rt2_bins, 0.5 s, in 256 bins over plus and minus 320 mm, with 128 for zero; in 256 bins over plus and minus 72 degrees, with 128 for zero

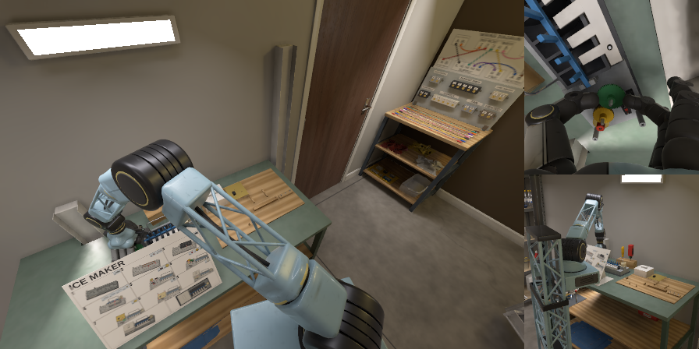R 563 627 71, 3 2 -100, -99 17 -2, 37, tips 0 -32 158, 30 100 174, 0 28 160, -30 100 174. Base. Camera 20 184 928, 71 -17 -69, -24 -97 0

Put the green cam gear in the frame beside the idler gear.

0 128 128 128 128 128 128 191 128 126 128 128 128 128 128 131 129 128 128 128 128 128 128
